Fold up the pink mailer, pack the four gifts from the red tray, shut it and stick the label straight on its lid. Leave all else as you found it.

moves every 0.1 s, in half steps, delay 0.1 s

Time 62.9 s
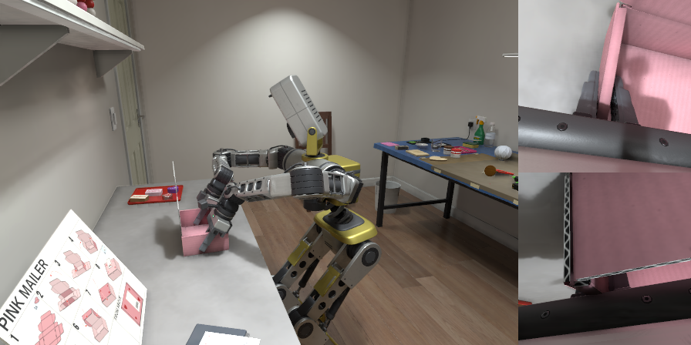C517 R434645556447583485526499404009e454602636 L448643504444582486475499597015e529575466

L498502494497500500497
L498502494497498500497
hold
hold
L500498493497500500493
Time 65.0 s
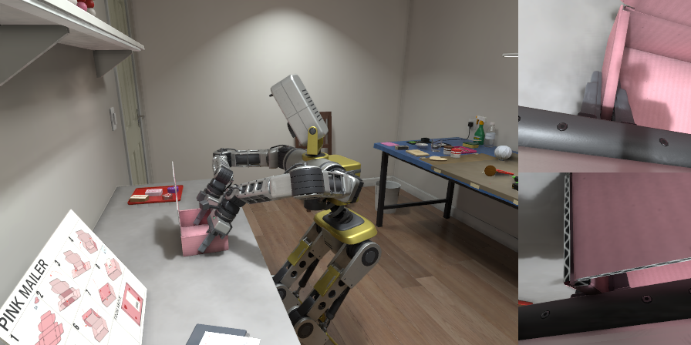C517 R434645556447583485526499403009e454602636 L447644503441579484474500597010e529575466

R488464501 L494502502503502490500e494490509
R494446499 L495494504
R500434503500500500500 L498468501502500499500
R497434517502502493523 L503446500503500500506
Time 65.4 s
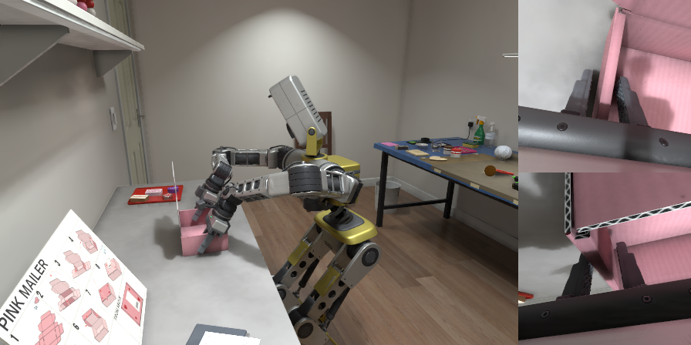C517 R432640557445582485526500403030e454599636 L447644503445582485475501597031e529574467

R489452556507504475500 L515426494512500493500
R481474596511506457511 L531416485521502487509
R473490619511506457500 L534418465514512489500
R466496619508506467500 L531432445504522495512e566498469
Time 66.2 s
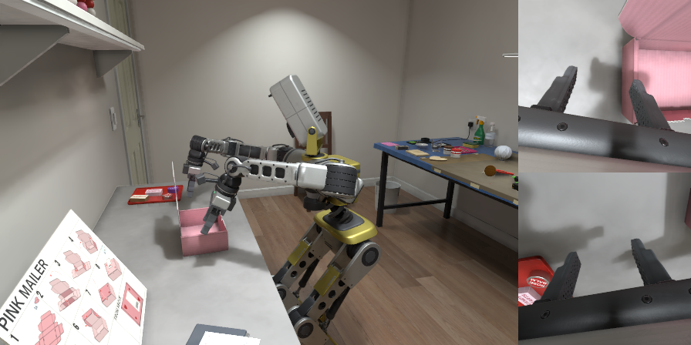C517 R421627593475597495520500402064e461595659 L456615485450586503498495600067e550572457

R414520596500504500500 L509480451493522500500
R412518592501506502500
R414520586
R420520577501504502500
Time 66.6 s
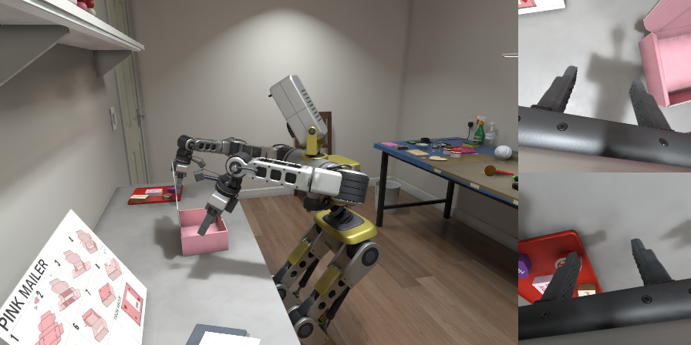C517 R403631614475597496516500401064e465597666 L458610474451587508516500599067e555574455

R432516563
R448512548
R470506527
hold
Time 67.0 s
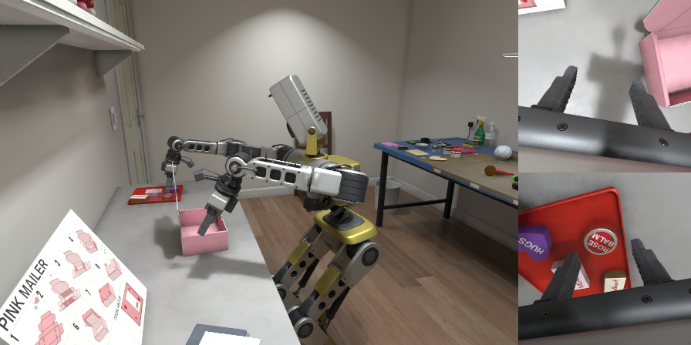C517 R390634627475597496514500401064e464598665 L458610474451587508516500599067e555574455

hold
hold
R500500500500502500500
hold
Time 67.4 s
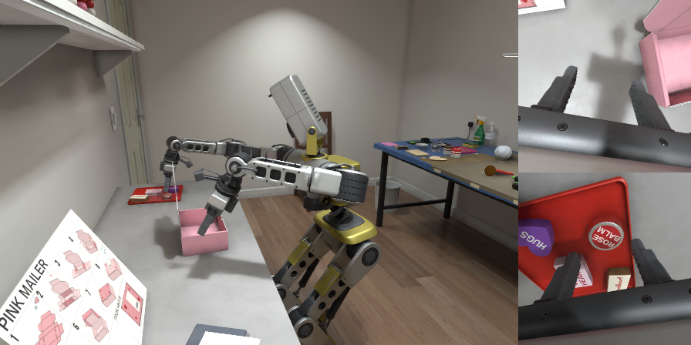C517 R388635630475597496515500401064e464598664 L458610474451587508516500599067e555574455

R499512498
R497534492
R497546492
R498540497
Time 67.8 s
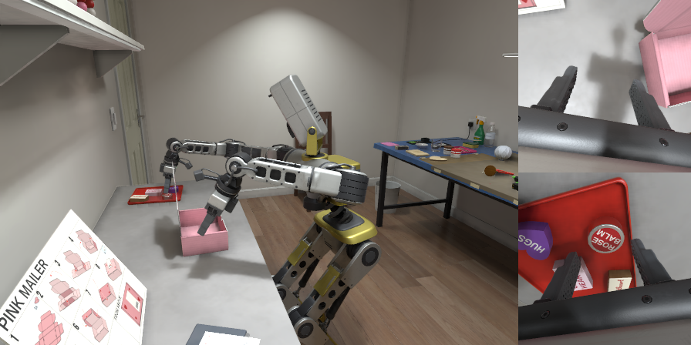C517 R387638629475597497514500401064e464599664 L458610474451587508516500599067e555574455

R500524500
R500510500
hold
hold
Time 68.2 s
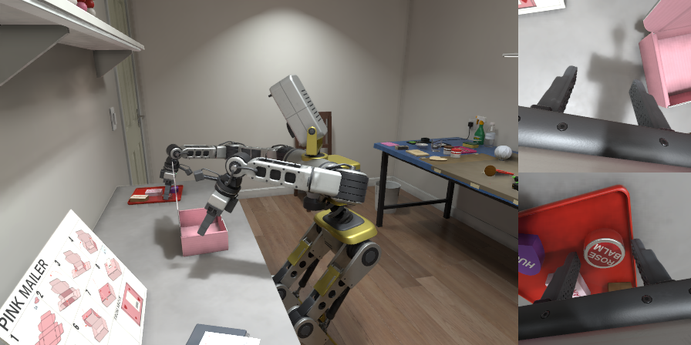C517 R387644629475597497514500401064e464601664 L458610474451587508516500599067e555574455

R500500500500500500478
hold
hold
R500500500500500500494
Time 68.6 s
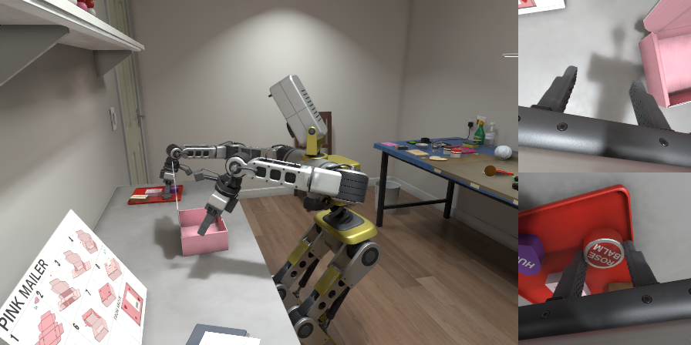C517 R387644629475597497514500401046e464601664 L458610474451587508516500599067e555574455

R500492500
R500476500
R500462500
R500456500
R500466500
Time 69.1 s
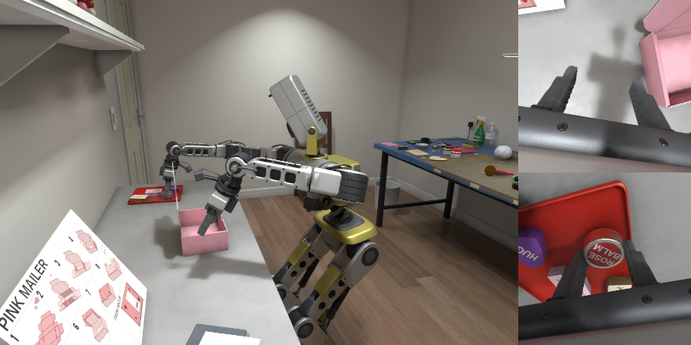C517 R387639629475597497514500401046e464599664 L458610474451587508516500599067e555574455

R500482500
hold
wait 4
R503500500
hold
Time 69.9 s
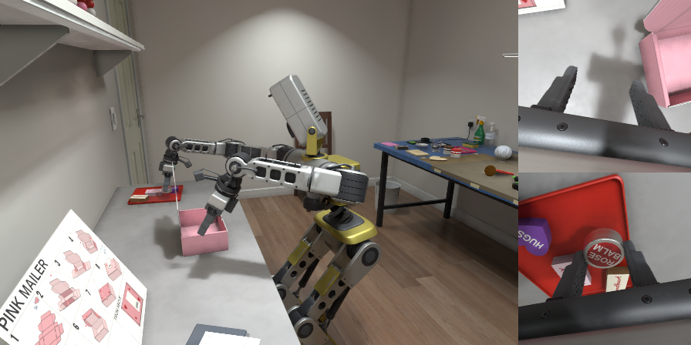C517 R387635629475597497514500401046e463598663 L458610474451587508516500599067e555574455

hold
hold
R527492473500498500500
R556482444
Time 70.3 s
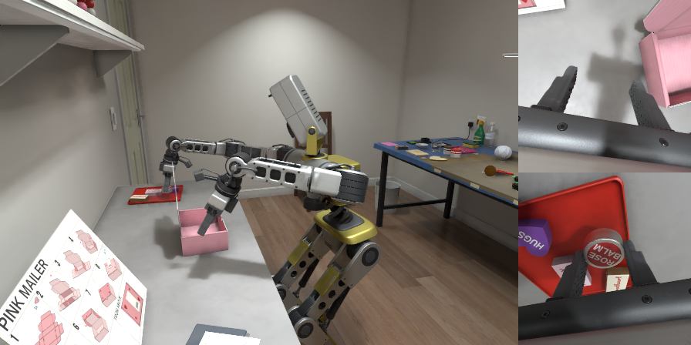C517 R388635628475597497514500401046e463598663 L458610474451587508516500599067e555574455

R572474429500498500500
R579472425
R584470418499496498500
R588470413
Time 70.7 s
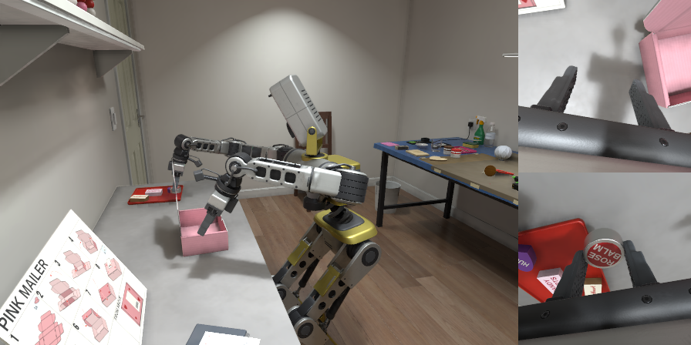C517 R401630615474597497515500401046e465597665 L458610474451587508516500599067e555574455

R585472410500496500500e488484477
R580476409500496500500e480482460
R568482407499496498500e476484448
R556488404499496498500
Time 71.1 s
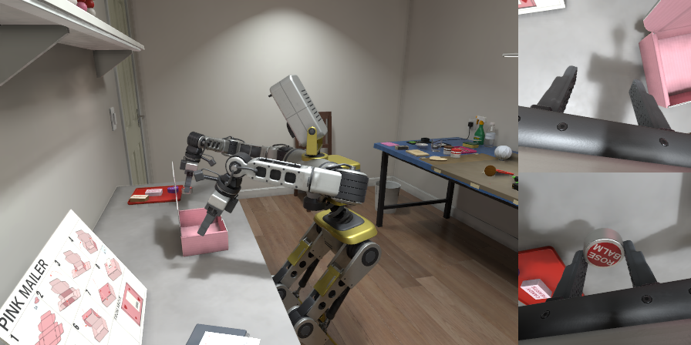C517 R421624593474597496518500402046e462594660 L458610474451587508516500599067e555574455

R541492400500496500500 L500500500500502500500
R530496396500494500500
R522500392500494500500
R519500387500494500500
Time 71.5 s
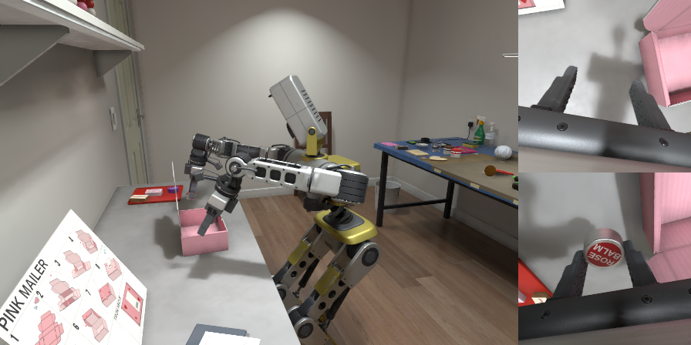C517 R429622571475597495522500402046e456591644 L458610474451587508516500599067e555575455

R518500383
R519502377498498501500
R519506371
R519510371
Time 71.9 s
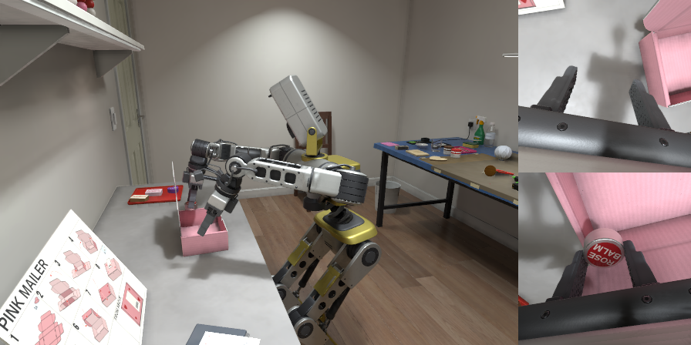C517 R433623545475597494524501403046e454589620 L458610474451587508516500599067e555575455

R514516401
R508524437
R501548472
R500570490
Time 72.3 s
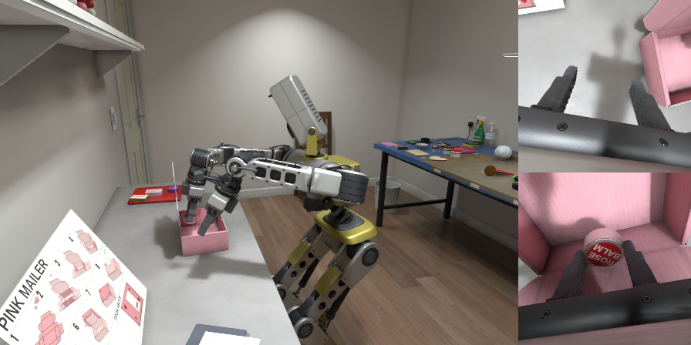C517 R435627526475597494524500403046e459589600 L458610474451587508516500599067e555575455

R498572501
R500558503
R501540502
R500528500
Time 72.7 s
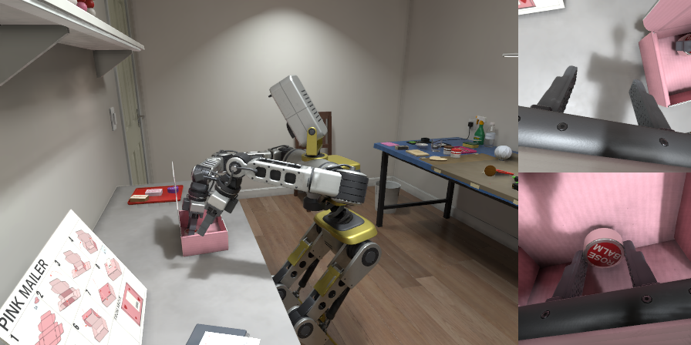C517 R435641526475597494524500403046e458596600 L458610474451587508516500599067e555575455

R500514500
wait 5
R498498501
hold
hold
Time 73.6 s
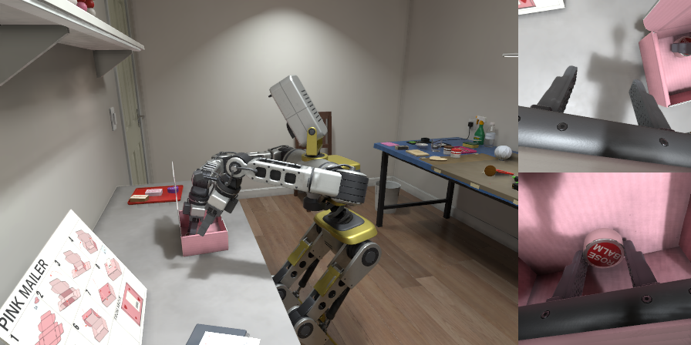C517 R435644526475597494524500403046e458598600 L458610474451587508516500599067e555575455

hold
R500500500500500500512
hold
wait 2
R502488499
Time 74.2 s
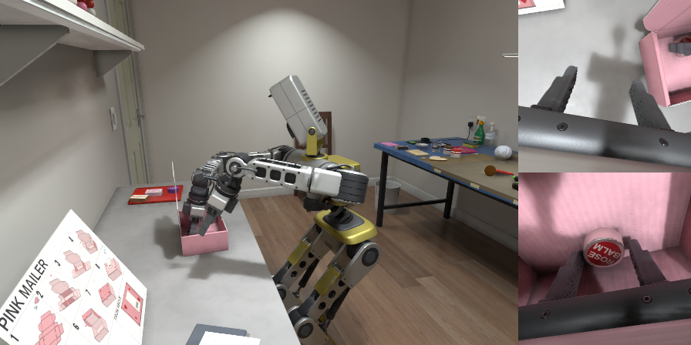C517 R435644526475597494524500403058e458598601 L458610474451587508516500599067e555575455

R502468499
R500446500
R500428503
R497432522
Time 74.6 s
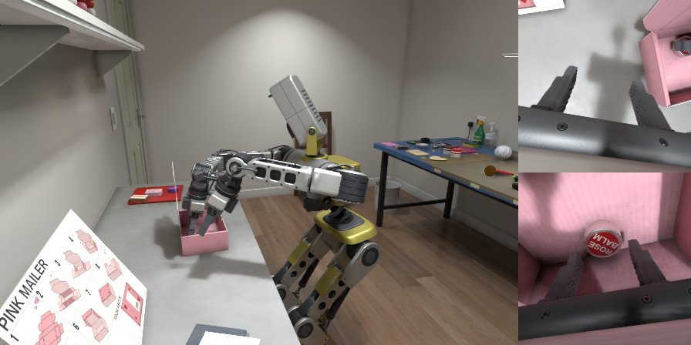C517 R435637526475597494524500403058e458594600 L458610474451587508516500599067e555575455

R492454553
R483474592500498500500
R479484620
R481492629
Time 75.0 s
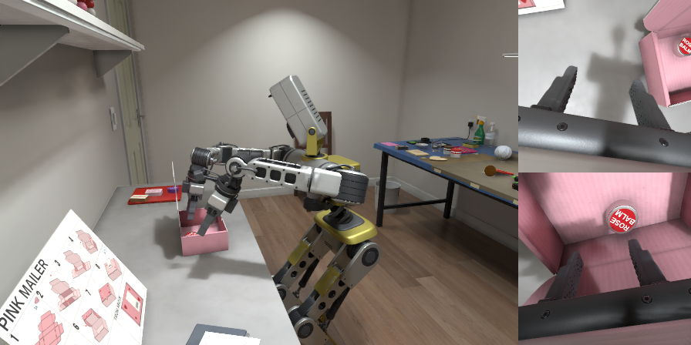C517 R433627537475597494525500403058e456590610 L458610474451587508516500599067e555575455

R483498625
R482504617502502499507
R483506612502506499500
R482506607502508499500
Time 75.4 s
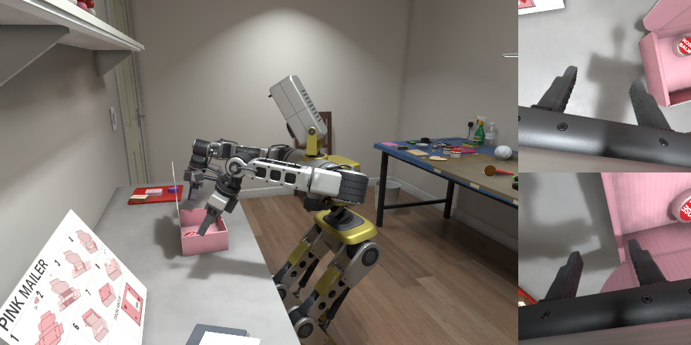C517 R430625564474596493525500403064e455591636 L458610474451587508516500599067e555575455

R477506604500508500500
R468508598498508501500
R456510595500506503500
R440510594500504507500
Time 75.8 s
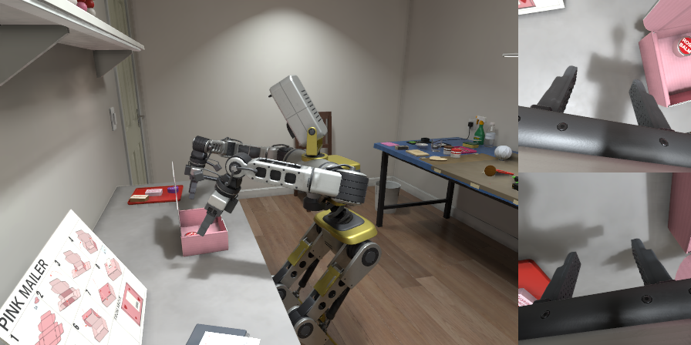C517 R425627587474596494519499402065e460594656 L458610474451587508516500599067e555575455

R427510593498504511500
R417510593498504514500
R409510592497504517500
R404512588497504520500
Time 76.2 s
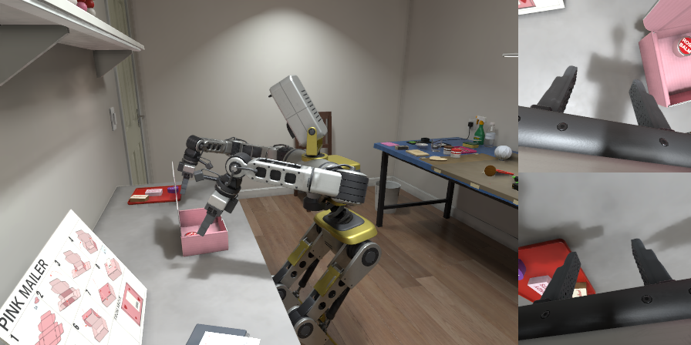C517 R410629607467594494516500401065e467597668 L458610474451587508516500599067e555575455

R401512585498504521500
R402512582498504521500
R404512576498504521500
R409510569497504520500
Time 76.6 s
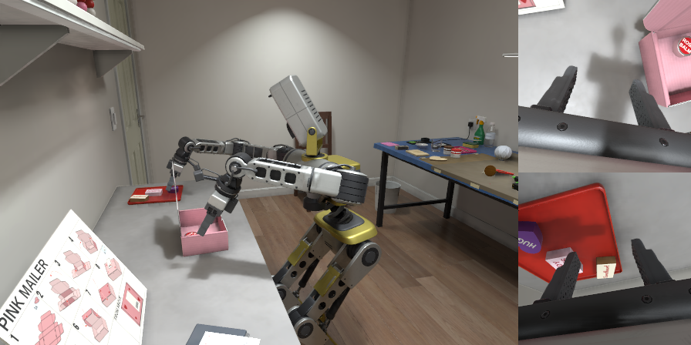C517 R389632626453588494514500401065e470599673 L458610474451587508516500599067e555575455

R416508562497504520500
R428508553497502517500
R442508546499502513500
R460504530499502508500
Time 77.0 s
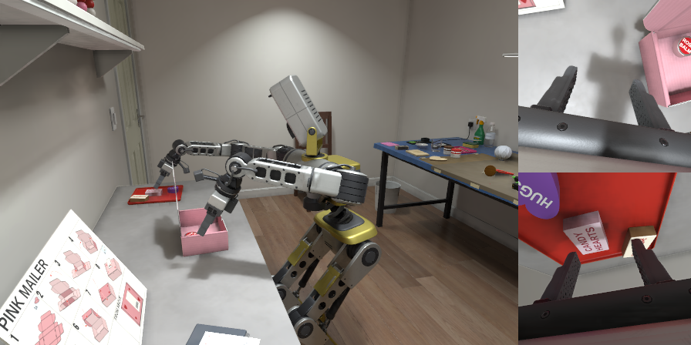C517 R372634641442581494511500401065e469601672 L458610474451587508516500599067e555575455

R481500511
hold
hold
hold
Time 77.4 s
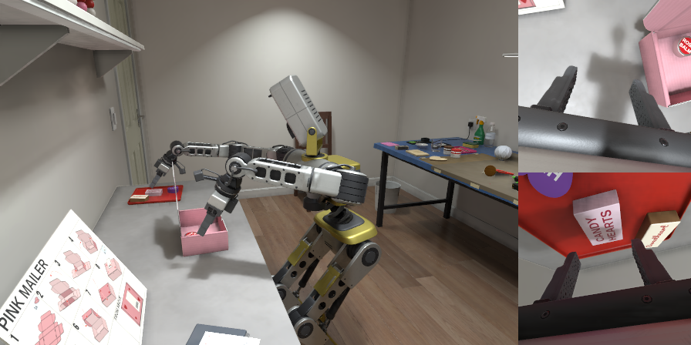C517 R366634645439579494510500401065e468602670 L458610474451587508516500599067e555575455

hold
hold
R502502499
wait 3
R503528498
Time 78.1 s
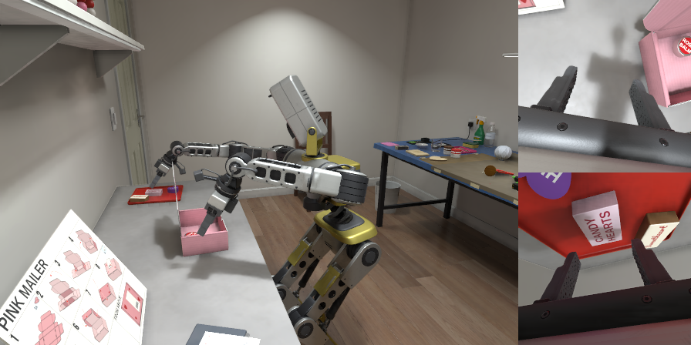C517 R367634645439579494510500401065e468602670 L458610474451587508516500599067e555575455

R505552496500502500500
R503554498
R502538499
R500520500
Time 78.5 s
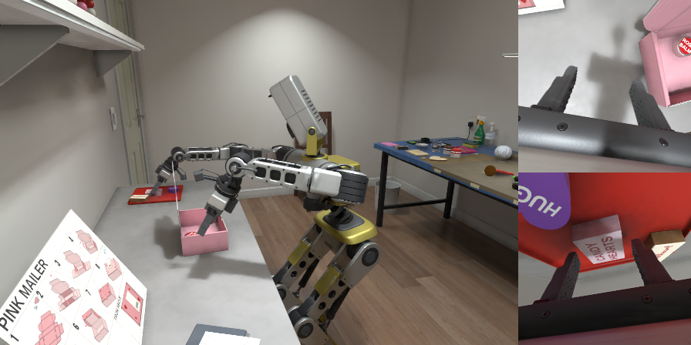C517 R367643644439579494509500400065e469604671 L458610474451587508516500599067e555575455

hold
hold
R502500499500500500497
hold
hold
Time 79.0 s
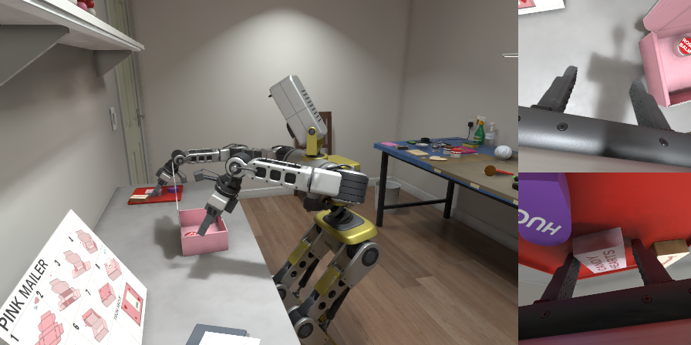C517 R367645644439579494509500400065e469605671 L458610474451587508516500599067e555575455

R500500500500500500497
hold
R500500500500500500497
hold
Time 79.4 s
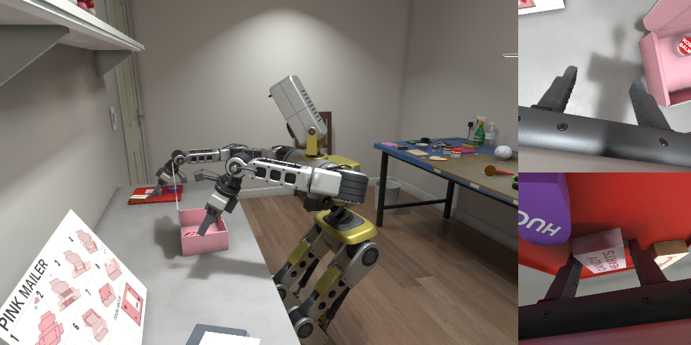C517 R367645644439579494509500400059e469605671 L458610474451587508516500599067e555575455

R500500500500500500497
hold
R500500500500500500497
hold
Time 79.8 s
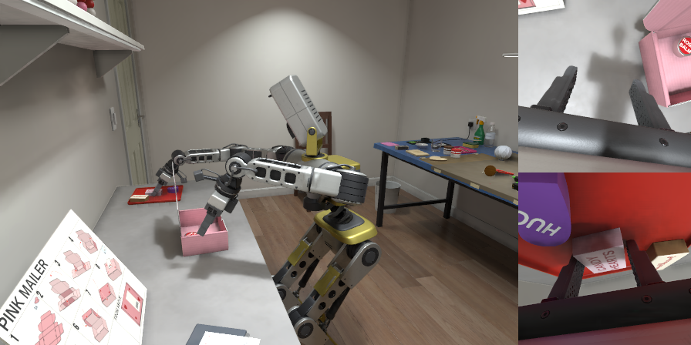C517 R367645644439579494509500400053e469605671 L458610474451587508516500599067e555575455

R500500500500500500497
hold
R500500500500500500497
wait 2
R500496500
